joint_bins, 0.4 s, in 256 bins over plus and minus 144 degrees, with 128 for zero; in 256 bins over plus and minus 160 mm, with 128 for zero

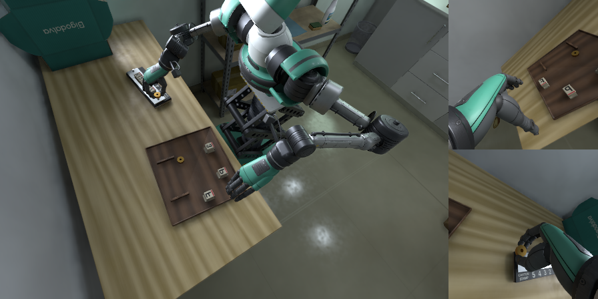R joints 67 34 -52 122 32 -109 70, 509 -99 113, 0 1 -100, 97 -22 0, 20, tips 15 29 124, 24 64 125, 6 64 125, -10 43 56, -22 42 51. L joints 108 118 -79 133 89 -67 17, 383 414 177, 0 0 -100, -100 1 0, 96, tips 15 12 123, 21 -106 124, 4 -106 125, -13 -107 122, -28 -104 102. Torso joints 169. Base. Camera 601 571 786, -30 -41 -86, -89 45 9

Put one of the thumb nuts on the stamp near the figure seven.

128 128 128 128 128 128 128 13 128 128 128 128 128 128 128 128 128 128 128 128 128 128 128 128 128 128 128 128 128 128 255 128 128 128 128 128 128 128 128 128 128 128 128 128 128 128 128 124 98 125
